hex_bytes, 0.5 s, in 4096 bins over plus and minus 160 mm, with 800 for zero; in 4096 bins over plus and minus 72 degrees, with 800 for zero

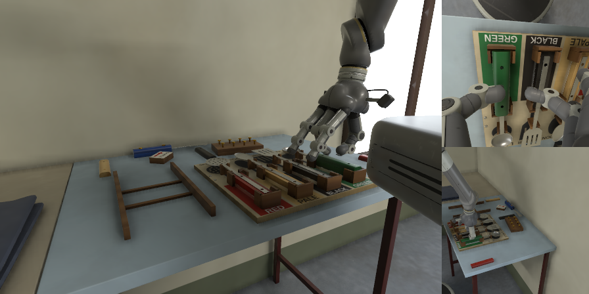R 274 180 589, -18 98 -8, -88 -19 -43, 29, tips 0 -27 158, 30 104 172, 0 25 161, -30 105 171. Camera 248, -1 26 97, 100 2 0

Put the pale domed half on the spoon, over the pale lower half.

4A2C8D8DE80F7BB805CE88008008008008847A28007FE7F4800897790
